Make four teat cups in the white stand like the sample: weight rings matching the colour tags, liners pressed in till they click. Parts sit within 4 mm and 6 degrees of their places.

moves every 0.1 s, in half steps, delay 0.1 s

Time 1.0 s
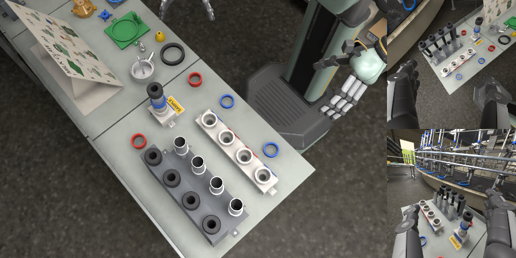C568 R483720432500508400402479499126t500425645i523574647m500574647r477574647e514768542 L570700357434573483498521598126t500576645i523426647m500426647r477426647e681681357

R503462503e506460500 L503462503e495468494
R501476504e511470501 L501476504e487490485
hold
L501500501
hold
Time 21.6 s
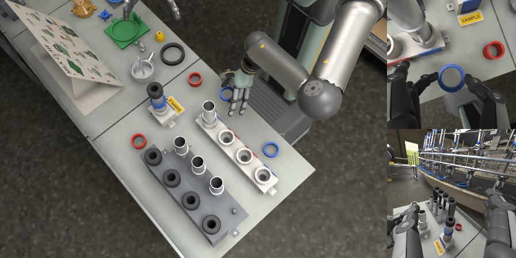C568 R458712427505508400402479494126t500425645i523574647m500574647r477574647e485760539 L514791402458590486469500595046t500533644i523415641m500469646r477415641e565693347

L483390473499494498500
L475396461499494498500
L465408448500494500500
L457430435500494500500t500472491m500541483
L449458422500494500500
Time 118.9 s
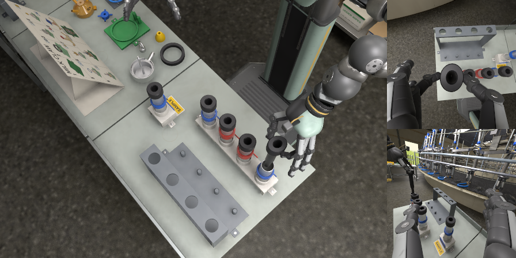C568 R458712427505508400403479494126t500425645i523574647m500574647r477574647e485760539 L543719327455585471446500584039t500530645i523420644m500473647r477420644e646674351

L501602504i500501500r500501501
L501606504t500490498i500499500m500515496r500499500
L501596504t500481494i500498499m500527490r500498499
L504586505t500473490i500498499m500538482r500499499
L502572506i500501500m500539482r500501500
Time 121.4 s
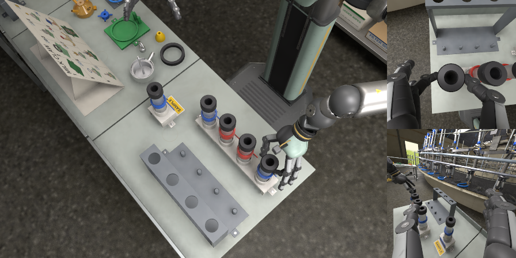C568 R458712427505508400403479494126t500425645i523574647m500574647r477574647e485760539 L543758327455585471446500584045t500531644i523422645m500469647r477422645e648684352

hold
L501500504t500471490
L501510504m500544480
L501514504t500483496m500527492
L500510503t500498500m500503500
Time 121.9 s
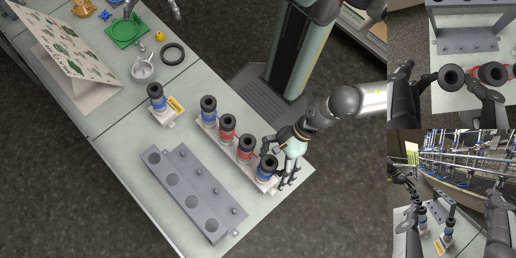C568 R458712427505508400403479494126t500425645i523574647m500574647r477574647e485760539 L543759327455585471446500584045t500531644i523422645m500469647r477422645e648684352

L500504503t500501500m500499500
hold
Lt500501500
Lm500501500
L501500502t500504500m500497500
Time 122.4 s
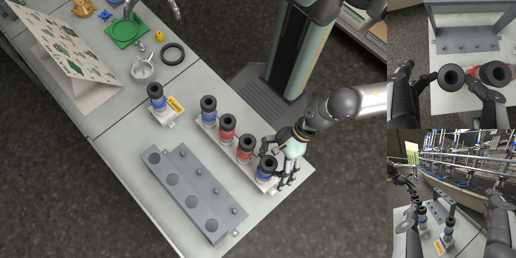C568 R458712427505508400402479494126t500425645i523574647m500574647r477574647e485760539 L542761327455585471446500584050t500534645i523422645m500466647r477422645e648685351

Lt500508500i500488494m500493500r500488494
Lt500509500i500483491r500483491
L501498504t500505500i500481488m500496500r500484490
Lt500501500m500499500r500488492
Li500492493r500495496
hold
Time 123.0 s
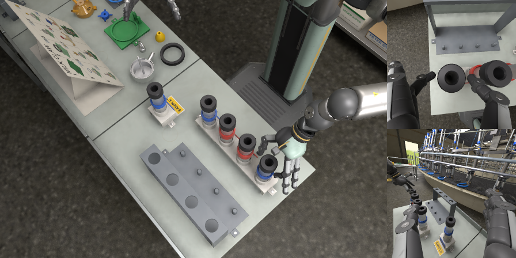C568 R458712427505508400403479494126t500425645i523574647m500574647r477574647e485760539 L542761328455585471446500584063t500541645i523404635m500460647r477406636e648685352

Lm500501500r500496497
L500496503r500496497
L500482503i500497498r500496496
L503464500t500502500m500499499r500496497
L518442490502496499500t500505500i500496496m500495499r500496496
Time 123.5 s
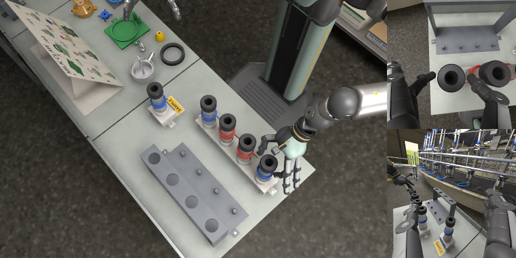C568 R458712427505508400403479494126t500425645i523574647m500574647r477574647e485760539 L542760328455585471447500584062t500541645i523401633m500461647r477401632e648684352

L533422478502492496500t500508500i500497497m500491500
L549416465503488495500t500511500m500489500r500498498
L558422457503488495500t500512500m500488500
L549442465502490496500t500513500m500489500
L532462476502494496500m500492500
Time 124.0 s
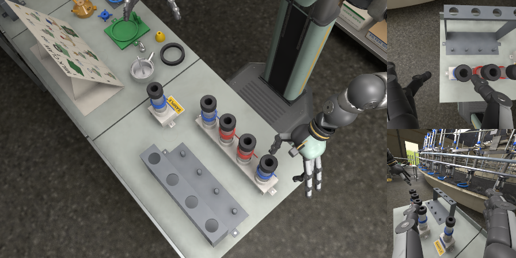C568 R458712427505508400403479494126t500425645i523574647m500574647r477574647e485760539 L552741320459586470440500580083t500550645i523398629m500450647r477397629e653684355

L515480487
hold
hold
L501498504
hold
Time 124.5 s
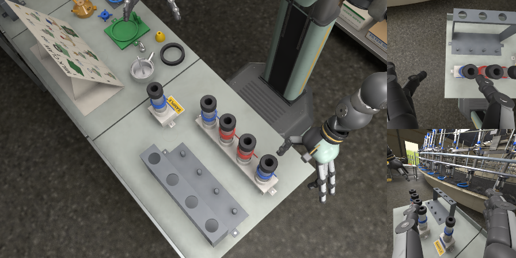C568 R458712427505508400402479494126t500425645i523574647m500574647r477574647e485760539 L557736317462587470438500579099t500559645i523398629m500442647r477397629e654684356

hold
hold
hold
hold
hold
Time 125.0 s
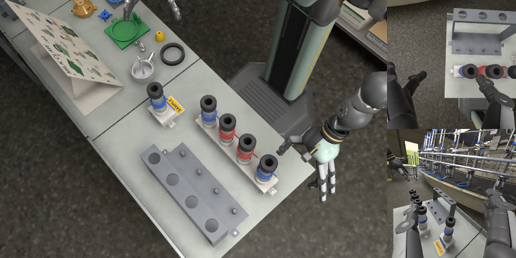C568 R458712427505508400403479494126t500425645i523574647m500574647r477574647e485760539 L557736317462587470438500579099t500560645i523398629m500442647r477397629e654684356

hold
hold
hold
hold
hold
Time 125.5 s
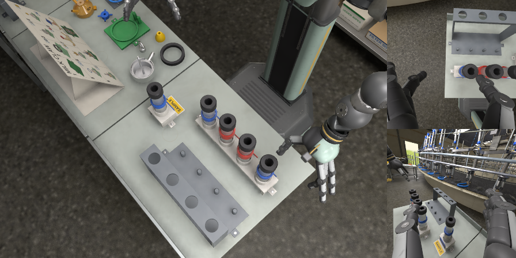C568 R458712427505508400403479494126t500425645i523574647m500574647r477574647e485760539 L557736317462587470438500579099t500560645i523398629m500442647r477397629e654684356

done
